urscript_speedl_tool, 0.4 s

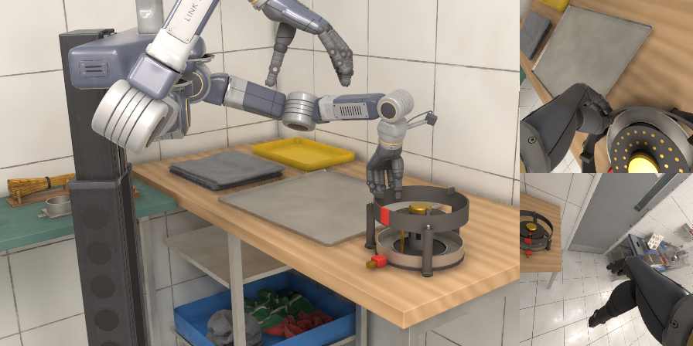R 70 157 1062, 0 100 0, 100 0 -4, 96, tips 15 -12 123, 21 106 124, 4 106 125, -13 107 122, -28 104 102. L 315 531 1559, 12 93 -35, 25 -37 -90, 0, tips 17 -40 124, 21 -56 126, 2 -54 125, -13 -48 121, -28 -62 109. Base. Camera 647, -1 28 96, 100 4 0

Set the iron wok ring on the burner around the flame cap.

speedl(in_tool([0.000, -0.001, 0.000, 0.00, 0.00, 0.00]), a=5) # right
rq_move(0) # right
set_thumb([0.000, 0.000, 0.000]) # right
set_index([0.000, 0.000, 0.000]) # right
set_middle([0.000, 0.000, 0.000]) # right
set_ring([0.000, 0.000, 0.000]) # right
set_little([0.000, 0.000, 0.000]) # right
speedl(in_tool([0.001, 0.000, 0.000, 0.00, 0.00, 0.00]), a=5) # left
rq_move(231) # left
set_thumb([0.000, 0.039, 0.009]) # left
set_index([0.005, -0.030, 0.006]) # left
set_middle([-0.001, -0.022, 0.003]) # left
set_ring([0.000, -0.017, 0.000]) # left
set_little([-0.002, -0.015, 0.000]) # left
set_base([0.000, 0.000, 0.000])
